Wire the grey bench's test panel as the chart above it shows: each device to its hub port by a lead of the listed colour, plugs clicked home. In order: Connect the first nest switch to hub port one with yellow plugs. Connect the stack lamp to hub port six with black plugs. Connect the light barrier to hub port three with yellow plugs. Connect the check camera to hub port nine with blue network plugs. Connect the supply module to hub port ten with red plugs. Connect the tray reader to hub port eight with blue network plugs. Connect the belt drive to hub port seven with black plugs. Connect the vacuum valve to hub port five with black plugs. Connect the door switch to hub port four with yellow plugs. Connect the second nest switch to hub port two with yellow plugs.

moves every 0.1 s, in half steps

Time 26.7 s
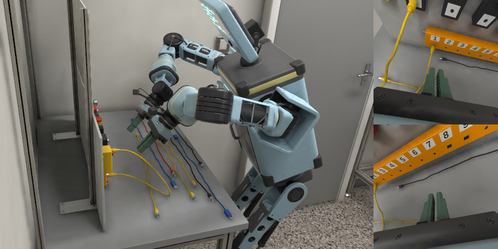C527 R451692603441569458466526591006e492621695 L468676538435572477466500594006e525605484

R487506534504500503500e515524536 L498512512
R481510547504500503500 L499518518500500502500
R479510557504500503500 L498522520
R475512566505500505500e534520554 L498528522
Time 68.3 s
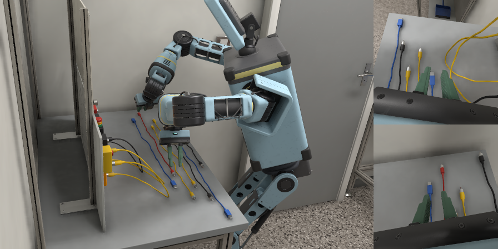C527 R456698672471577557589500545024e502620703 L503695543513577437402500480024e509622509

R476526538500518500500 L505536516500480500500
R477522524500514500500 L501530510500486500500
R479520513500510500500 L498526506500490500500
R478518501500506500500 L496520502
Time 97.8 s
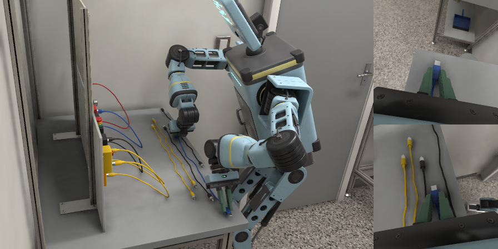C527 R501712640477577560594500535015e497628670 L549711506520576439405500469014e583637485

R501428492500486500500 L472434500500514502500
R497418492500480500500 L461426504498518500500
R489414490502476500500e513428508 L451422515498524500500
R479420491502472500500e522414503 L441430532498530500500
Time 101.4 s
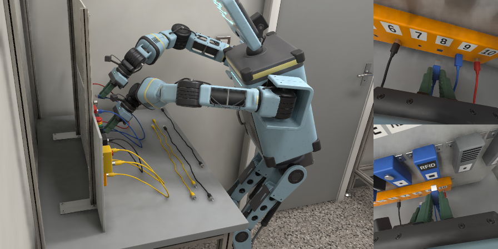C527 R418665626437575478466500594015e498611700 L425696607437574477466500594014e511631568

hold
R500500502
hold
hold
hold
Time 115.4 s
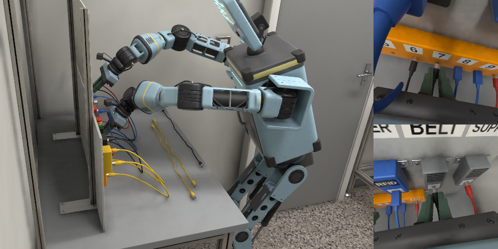C527 R405665642431573495467475591012e497612697 L422695593438575477466501594012e512631560

R475502494 L473502488
R475502494 L475502488
R480502495
hold
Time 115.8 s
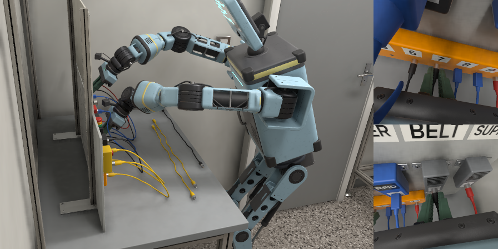C527 R404665642432573496467475591012e497613695 L420695593439576477466501594012e512632561

L479502491
hold
R482502495 L481502491
R492502499500500502500 L491502495500500502500
R504500501500500500511 L502500500500500500511
R506500503 L504500501
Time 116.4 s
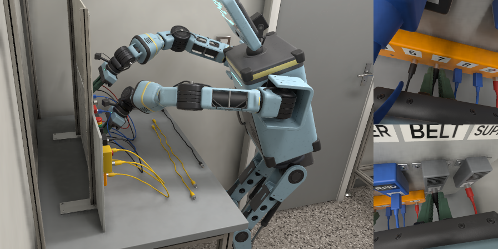C527 R404665642432573496467475591012e497612696 L420695593439576477466501594012e512631560

R504500501500500500500
hold
R504498501 L504498501
R512494504 L514494504
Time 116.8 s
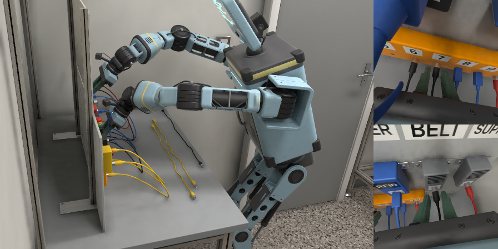C527 R404665642432573496467475591023e497612697 L421695593439576477466501594023e512631560

R521486505e508476517 L527484510
R529480506e509470520 L542476514
R531478507500502500500 L554470518500498498500
R529474508500506500500 L565466524500494498500
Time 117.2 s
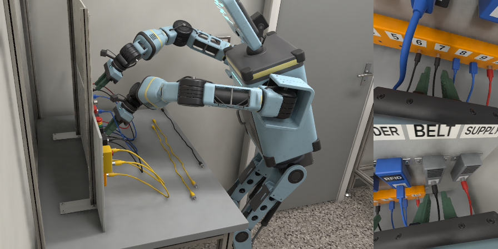C527 R409661643432573496467475591023e500606701 L428691596439576477465501594023e513624556

R529476510498506500500 L579466530500492498500
R526474514498506500500 L586460535500488500500e508450503
R523478524498506500500 L589462539500482500500
R514488530498506500500 L584470545498476498500
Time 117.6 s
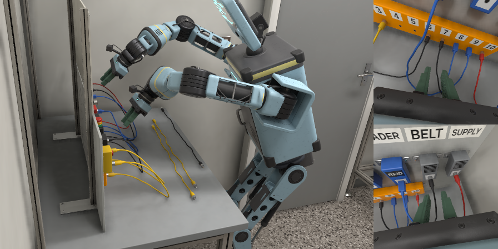C527 R416656646432573499472476593023e502602707 L448682604441576472457500590023e515615556

R505494537498506502500 L576476547498470498500
R500504540496504499500 L564488546500468498500
R498508544496502499500 L555494542500468498500
R498512542498502502500 L541500536500470498500
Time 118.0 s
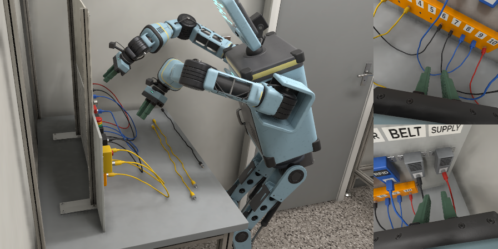C527 R416655655431573499475478594023e504601714 L462679613450576459437500578023e514612567

R499512538e508500527 L530504533500474500500
R498512530498500500500 L521504525500478500500
R497508524 L514504518500484500500
R498508514 L507504509500492498500
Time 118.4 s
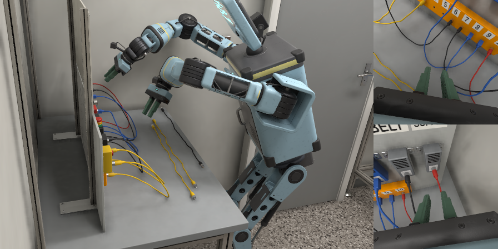C527 R416658662431572498476479595023e505602720 L468679619457576451425500566023e514614576

hold
L500500500
hold
hold
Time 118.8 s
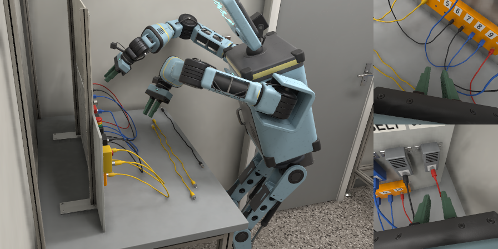C527 R416658663431572498476479595023e505602720 L468679619458577451424501565023e514615577

hold
hold
L500500502
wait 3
B500501499
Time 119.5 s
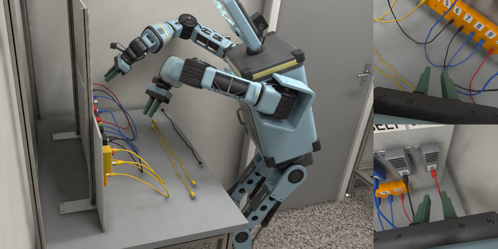C527 R416658663431572498476479595023e505602720 L468679620458577451424501566023e514615577

B500506496
B501512492
B501517489
B501522486
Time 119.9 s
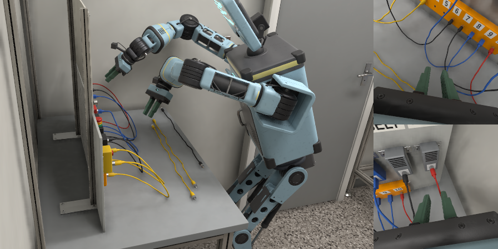C527 R417658663431572500478479595023e508602717 L468679618457576452426501567023e513615575

B501527482
B502530479
B502532478
R500500498 L498500498 B502534478
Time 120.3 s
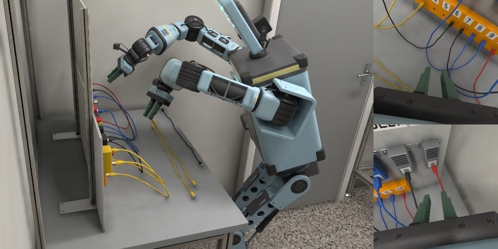C527 R420658661431572504484479596023e514602710 L468679613454576455430501572023e511615567

B502535477
B502535477
B502533478
B502530480
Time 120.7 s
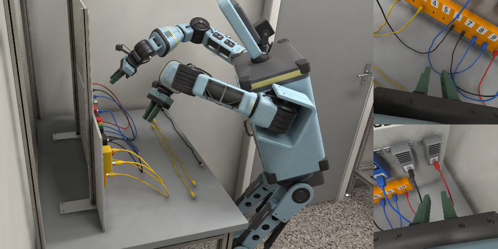C527 R424658657432572509491479597023e521602700 L468679607451577458435501576023e508615558

B501527482
B501522484
B501517487
B501512492
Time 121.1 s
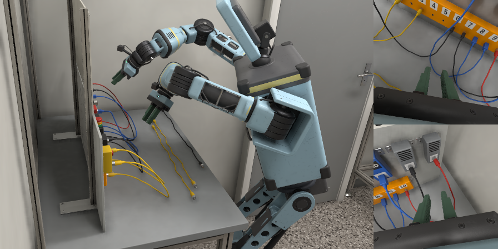C527 R426658656432572512495479598023e525602694 L468679603449577460439501579023e505615552

B500507496
hold
hold
hold
